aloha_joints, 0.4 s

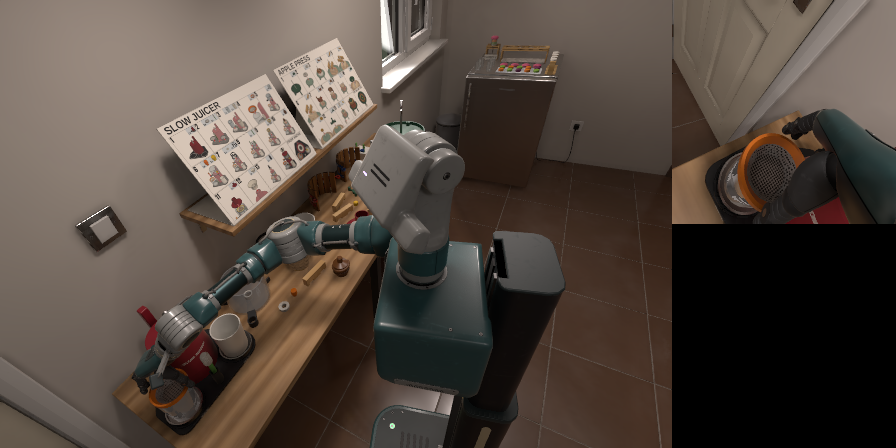R joints 76 9 -84 77 45 -66 59, 630 139 888, -1 4 -100, 96 26 0, 96, tips 15 -11 123, 23 102 125, 6 104 126, -10 41 60, -21 40 54. Torso joints 669. Base. Camera 47 386 1661, 26 -73 -63, -96 -25 -12
[1.318, 0.153, -1.466, 1.337, 0.794, -1.159, 1.027, 1.00, 0.015, -0.011, 0.123, 0.023, 0.102, 0.125, 0.006, 0.104, 0.126, -0.010, 0.041, 0.060, -0.021, 0.040, 0.054, 0.669, 0.000, 0.000, 0.000]

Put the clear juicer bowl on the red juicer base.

[1.341, 0.156, -1.447, 1.351, 0.814, -1.189, 1.017, 0.99, 0.014, -0.011, 0.124, 0.023, 0.104, 0.125, 0.006, 0.105, 0.126, -0.010, 0.040, 0.065, -0.022, 0.040, 0.057, 0.669, 0.000, 0.000, 0.000]
